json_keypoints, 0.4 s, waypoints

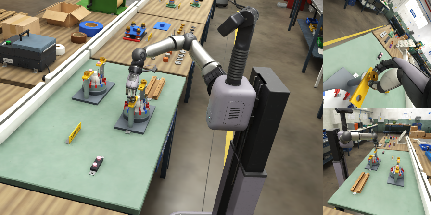R 453 -162 174, 0 -1 -100, 32 95 -1, 22, tips 12 22 104, 20 57 105, 5 57 105, -8 34 50. Base. Camera 537 1289 1000, -13 -85 -51, -99 9 11
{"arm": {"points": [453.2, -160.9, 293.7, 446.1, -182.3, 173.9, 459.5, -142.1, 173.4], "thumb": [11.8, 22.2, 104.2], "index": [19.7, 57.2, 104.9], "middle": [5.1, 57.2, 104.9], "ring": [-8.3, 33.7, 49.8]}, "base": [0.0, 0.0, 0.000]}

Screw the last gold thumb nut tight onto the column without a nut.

{"arm": {"points": [453.5, -161.5, 294.6, 440.2, -167.8, 174.6, 465.7, -155.8, 174.5], "thumb": [15.7, 47.0, 95.1], "index": [17.8, 44.3, 101.0], "middle": [4.9, 44.3, 100.0], "ring": [-8.3, 34.7, 48.4]}, "base": [-0.1, -0.5, 0.000]}
